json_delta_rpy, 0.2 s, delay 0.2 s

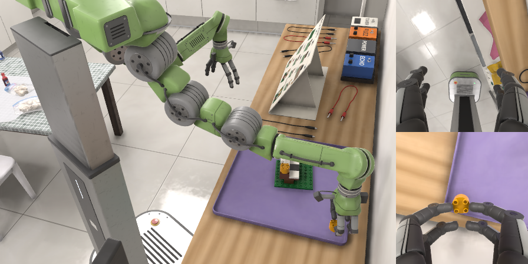R 297 -722 49, 0 0 -100, 73 68 0, 25, tips 18 -22 131, 18 19 130, -18 14 129, -18 -15 129. L 580 51 107, 0 0 -100, 0 -100 0, 126, tips 18 74 147, 18 -74 147, -18 -74 147, -18 74 147. Base. Camera -465 -1054 1068, 48 60 -64, 73 -67 -9

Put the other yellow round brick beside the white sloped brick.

{"right": {"position": {"x": 19.9, "y": 47.2, "z": 11.2}, "rotation": {"roll": 0.3, "pitch": 0.1, "yaw": 12.8}, "grip": 0.08}}
